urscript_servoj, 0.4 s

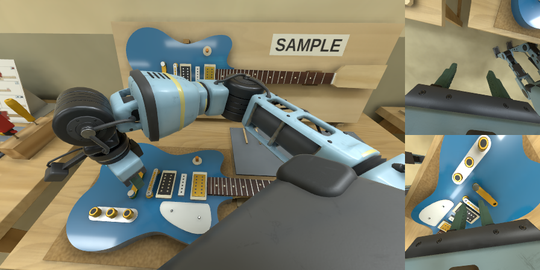R joints 117 11 -81 102 -89 99 161, 423 20 968, 0 0 -100, 94 34 0, 27. L joints 130 85 -81 126 104 -107 8, 354 400 1031, 0 0 -100, -59 -81 0, 70. Torso joints 396. Base. Head -32 45. Camera 187 -42 1302, 60 -37 -71, -53 -85 0
servoj([2.0408, 0.1869, -1.4130, 1.7754, -1.5533, 1.7268, 2.8113]) # right
rq_move(191) # right
servoj([2.2720, 1.4766, -1.4120, 2.2044, 1.8173, -1.8646, 0.1318]) # left
rq_move(94) # left
set_torso([0.396])
set_base([0.000, 0.000, 0.0000])
set_head([-0.5574, 0.7853])

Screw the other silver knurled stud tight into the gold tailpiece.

servoj([2.0452, 0.5063, -1.4145, 2.0565, -1.5023, 1.7105, 2.4467]) # right
servoj([2.2706, 1.4768, -1.4132, 2.2054, 1.8160, -1.8633, 0.1319]) # left
rq_move(95) # left
set_base([0.000, 0.000, 0.0001])
set_head([-0.5546, 0.7852])
